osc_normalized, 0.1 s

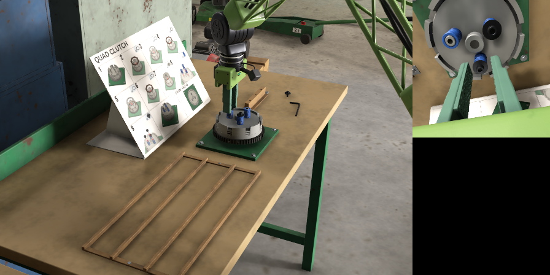R 943 20 88, 0 0 -100, -55 83 0, 28. Base. Camera -248 809 765, 76 -45 -47, -51 -86 1

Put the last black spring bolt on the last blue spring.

[0.002, -0.009, 0.088, 0.000, 0.000, 0.081, 0.40, 0.000, 0.000, 0.000]
